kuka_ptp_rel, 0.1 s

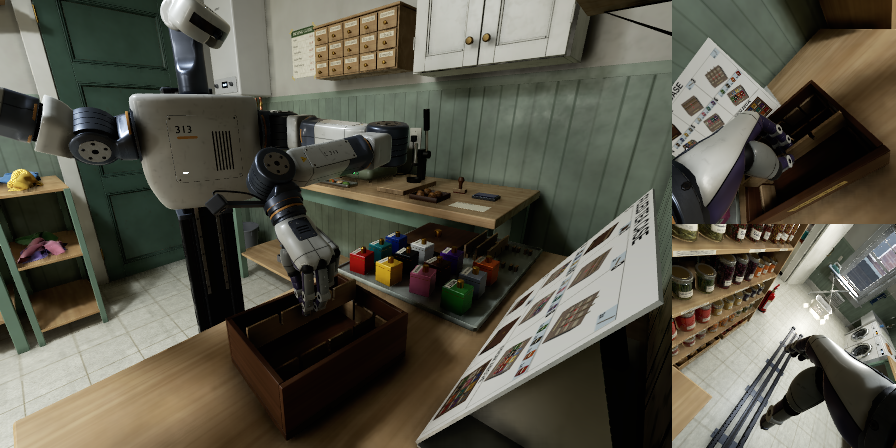R joints 146 65 -117 115 -97 114 -78, 444 -392 355, 0 0 -100, 42 -91 0, 96, tips 15 -12 123, 21 106 124, 4 106 125, -13 107 122, -28 104 102. L joints 86 26 -95 105 45 -86 89, 572 51 95, 3 5 -100, -99 -12 -4, 1, tips 16 -39 124, 24 -55 125, 7 -54 125, -10 -42 57, -22 -41 52. Torso joints 663. Base. Camera 970 -127 376, -82 48 -32, 51 86 -1

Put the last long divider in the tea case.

R: PTP_REL {A1 0.01, A2 -0.05, A3 0.02, A4 0.03, A5 0.04, A6 0.03, A7 0.06}
L: PTP_REL {A1 -0.23, A2 0.05, A3 -0.10, A4 -0.02, A5 -0.27, A6 0.14, A7 0.08}
L: GRIP(0.0)
